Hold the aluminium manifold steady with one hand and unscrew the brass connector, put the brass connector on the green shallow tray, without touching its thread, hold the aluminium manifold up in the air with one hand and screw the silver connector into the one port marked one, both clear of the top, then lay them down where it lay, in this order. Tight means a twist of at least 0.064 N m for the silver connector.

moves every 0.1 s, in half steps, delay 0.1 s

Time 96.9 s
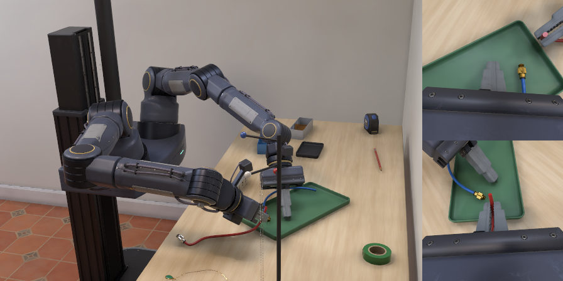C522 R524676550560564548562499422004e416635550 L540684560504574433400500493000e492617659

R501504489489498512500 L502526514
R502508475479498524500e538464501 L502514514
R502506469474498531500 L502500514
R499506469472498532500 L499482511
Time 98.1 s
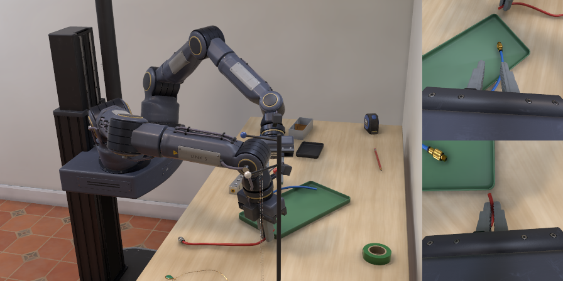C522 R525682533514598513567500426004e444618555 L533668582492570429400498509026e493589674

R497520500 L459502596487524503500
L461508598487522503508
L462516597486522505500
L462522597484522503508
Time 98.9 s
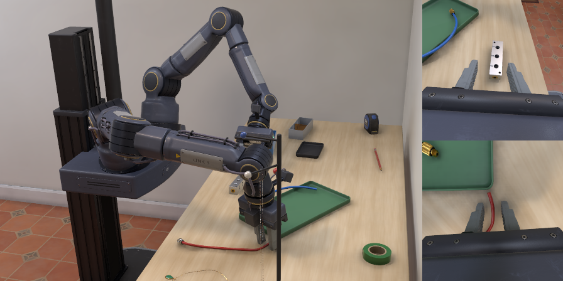C522 R525685532513598512567500425028e445620556 L517673622466554423408500540050e510580707

hold
L498500501
hold
R500496503 L500500503500500500496
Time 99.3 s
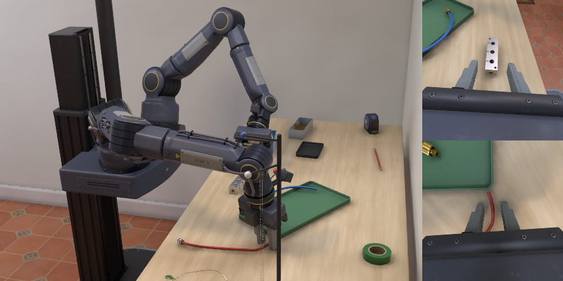C522 R525685532513598512567500425028e445619556 L517674623465553423409500541050e511581709

R498476501 L499510496
R496450501500502500503 L495522488500500500491
R471440504500516503500e476466500 L491528484
R444450506499532508504e448460498 L490530485500500500490
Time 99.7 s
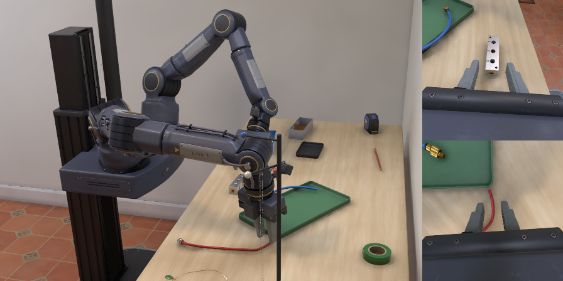C522 R524679532513598511565500424028e445617556 L516677621465553423409500542041e512583708

R420464506499546511500e432452498 L491530487
R412476508499552511500e426448504 L492528485500500500464
R404486509499556511500e424450508 L495518491
R406494508499556511500 L496508498
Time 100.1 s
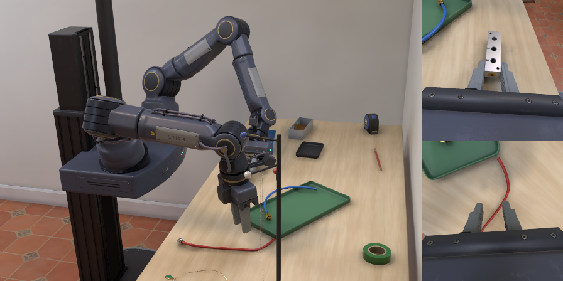C522 R507672533509599507536503407032e431606556 L515682617464552423409500542024e515588704

R405504506498556510503
R407512507498556510500
R405516506495556510500
R410516507495554510500e451462526
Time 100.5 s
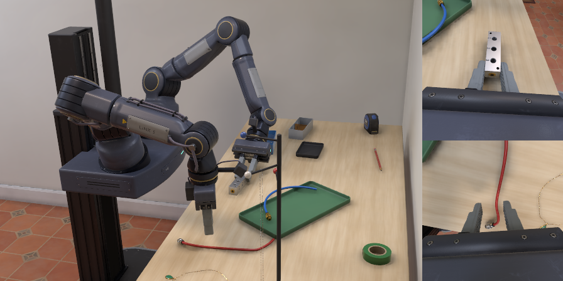C522 R487674535503600502494502400035e416596560 L515682617465552423409500542024e515588704

R439510506498536507500
R476502503500514503500
hold
R500498503
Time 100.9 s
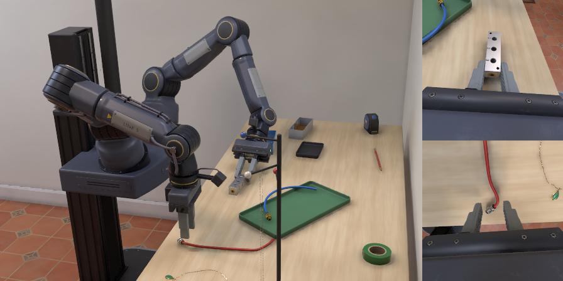C522 R477676535500600500473500404035e409590564 L515682617465552423409500542024e515588704

R498500501500500500497
R499504498500510500500 L498494501
R499510496500522500500 L498478501
R496514495500528500500 L498454501
R496516495499530498500 L500440503
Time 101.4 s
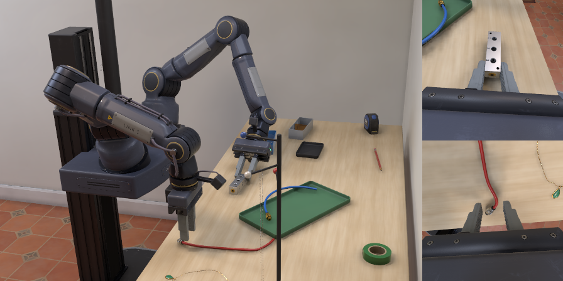C522 R477678534500600500466500406035e410590564 L515681617465553423409500542024e514587704

R497520497499524498495 L504434502500500500500
R499524498500512500493 L506438500
R497526500 L503456500
R498524501500502500500 L498482501
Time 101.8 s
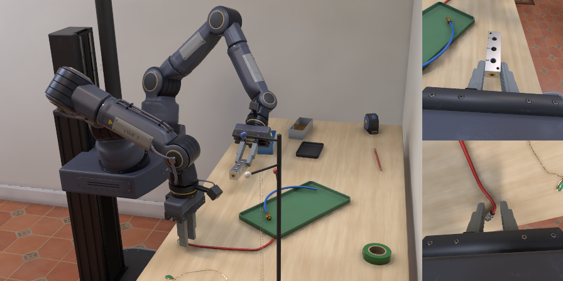C522 R476682533500600500451500413025e411592563 L516668617465554423409500541024e508579707

R500514503e498514491
R500504503
hold
hold
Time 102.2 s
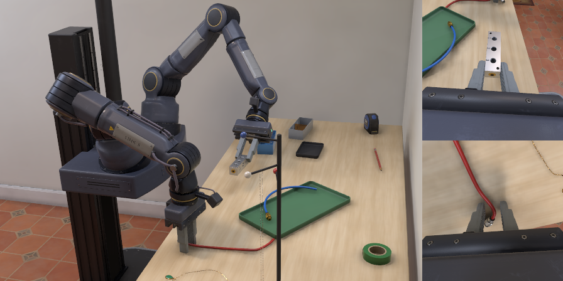C522 R476686533500600500450500414025e411594561 L516666617465553423409500542024e507577707

R498498501500500500475
hold
hold
hold
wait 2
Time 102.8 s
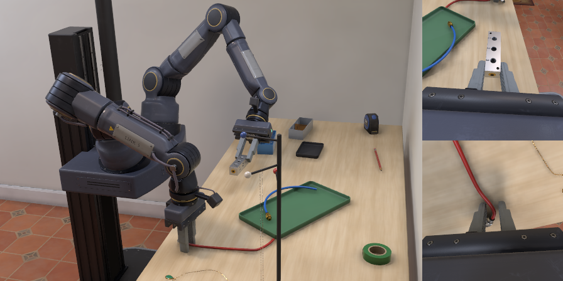C522 R476686533500600500450500414013e411594561 L516666617465553423409500542024e507577707

hold
hold
hold
hold
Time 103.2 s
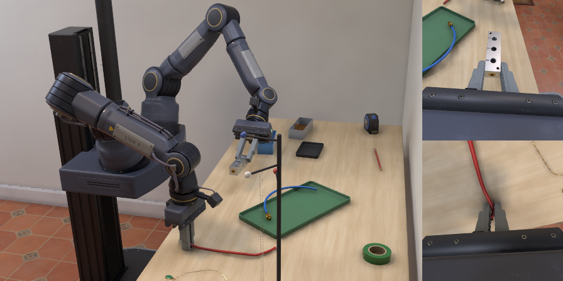C522 R476686533500600500450500413006e411594561 L516666617465553423409500542024e507577707

hold
R500490503 L520488514498494501500
R500478503 L542480527498488501500
R500460503 L552476535497486500500
